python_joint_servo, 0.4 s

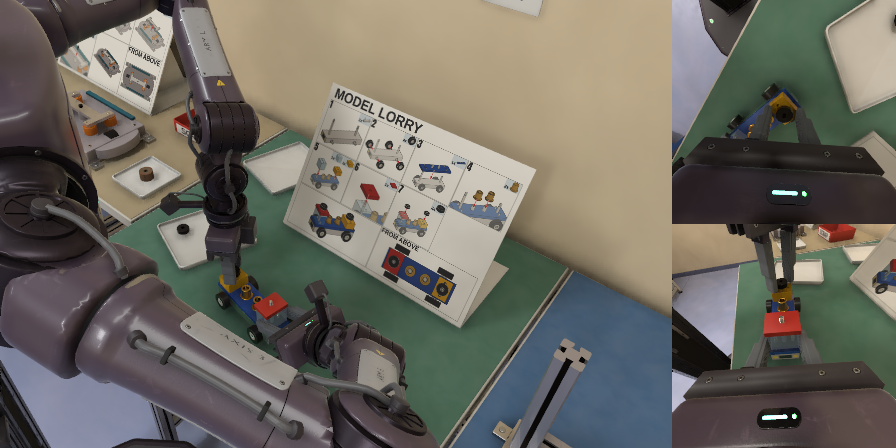R joints 69 52 -116 101 -17 35 35, 350 -46 51, -22 87 -45, 97 24 0, 39. L joints 94 24 -118 122 -66 -10 -27, 320 72 72, 0 0 -100, 53 85 0, 34. Torso joints 825. Base. Camera 125 -615 807, 37 65 -67, 88 -47 4
right.servo_j([1.199, 0.915, -2.017, 1.758, -0.289, 0.611, 0.608])
right.gripper.move(0.039)
left.servo_j([1.637, 0.416, -2.054, 2.122, -1.145, -0.183, -0.478])
left.gripper.move(0.034)
torso.move(0.825)
base.move(0.000, 0.000, 0.000)

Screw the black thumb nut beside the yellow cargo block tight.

right.servo_j([1.195, 0.911, -2.018, 1.750, -0.287, 0.612, 0.606])
right.gripper.move(0.030)
left.servo_j([1.541, 0.453, -1.962, 2.107, -1.233, -0.230, 0.446])
torso.move(0.827)
